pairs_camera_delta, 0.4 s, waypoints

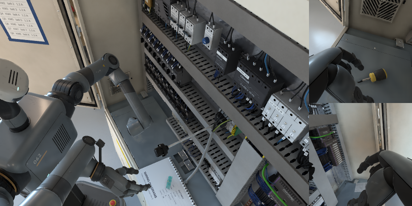R -50 269 841, 72 17 67, 50 54 -68, 40, tips 16 8 123, 27 85 125, 6 44 75, -13 41 67. L -76 118 1434, 54 14 83, 81 19 -55, 40, tips 17 -7 124, 27 -85 125, 6 -43 75, -13 -40 67. Camera 1974, -2 -64 -77

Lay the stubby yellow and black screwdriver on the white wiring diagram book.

R: position x=+0 y=+0 z=+0 grip=+1 thumb thumb_x=+0 thumb_y=+0 thumb_z=+0 index index_x=+0 index_y=+0 index_z=+0 middle middle_x=+0 middle_y=+0 middle_z=+0 ring ring_x=+0 ring_y=+0 ring_z=+0 | L: position x=-13 y=-22 z=+31 rotation rx=+11.0 ry=-0.3 rz=+11.6 grip=+1 thumb thumb_x=+0 thumb_y=+0 thumb_z=+0 index index_x=+0 index_y=-1 index_z=+0 middle middle_x=+0 middle_y=+0 middle_z=+0 ring ring_x=+0 ring_y=+0 ring_z=+0
